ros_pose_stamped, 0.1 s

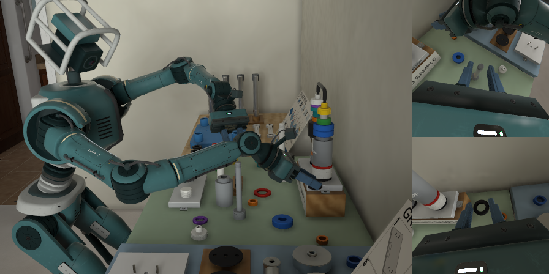R 744 -252 146, 83 12 -55, 15 -99 0, 36. L 544 -154 207, 25 -70 -67, -94 -35 0, 32. Base. Camera 577 -1297 596, -10 95 -29, 99 9 -5
right_pose: {position: {x: 0.7442, y: -0.2516, z: 0.1458}, orientation: {x: -0.877, y: -0.066, z: -0.474, w: 0.033}}
right_gripper: {position: 0.0361}
left_pose: {position: {x: 0.5440, y: -0.1544, z: 0.2068}, orientation: {x: 0.750, y: -0.521, z: 0.333, w: 0.234}}
left_gripper: {position: 0.0324}
base: {forward: 0.0000, left: 0.0000, turn_left: 0.000}

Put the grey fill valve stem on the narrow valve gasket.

right_pose: {position: {x: 0.7034, y: -0.2562, z: 0.1968}, orientation: {x: -0.878, y: -0.067, z: -0.473, w: 0.034}}
right_gripper: {position: 0.0355}
left_pose: {position: {x: 0.5438, y: -0.1542, z: 0.2068}, orientation: {x: 0.750, y: -0.522, z: 0.332, w: 0.233}}
base: {forward: -0.0002, left: 0.0002, turn_left: 0.000}
